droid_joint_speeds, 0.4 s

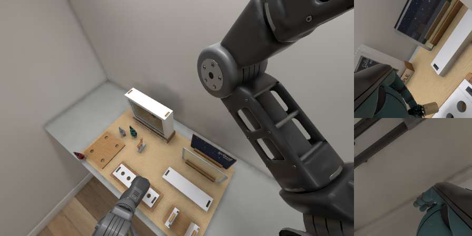R joints 101 3 0 118 0 -70 1, 303 -250 1040, 93 -5 36, -36 0 93, 96, tips 15 -12 123, 21 106 124, 4 106 125, -13 107 122. L joints 8 36 -50 128 15 -55 -16, 390 27 100, 45 4 -89, -30 95 -11, 4, tips 15 -34 124, 16 -62 126, 7 -45 63, -10 -43 56. Torso joints 546. Base. Head -36 57. Camera 217 -41 767, 44 -32 -84, -58 -81 0

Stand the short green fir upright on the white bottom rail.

[0.00, 0.00, 0.00, 0.00, 0.00, 0.00, 0.00, 0.00, 0.000, 0.000, 0.000, 0.000, 0.000, 0.000, 0.000, 0.000, 0.000, 0.000, 0.000, 0.000, -0.21, 0.08, -0.15, 0.09, -0.73, 0.28, -0.15, 1.00, 0.000, 0.000, 0.000, 0.000, 0.000, 0.000, 0.000, 0.000, 0.000, 0.000, 0.000, 0.000, 0.000, 0.000, 0.000, 0.000, 0.00, 0.00]
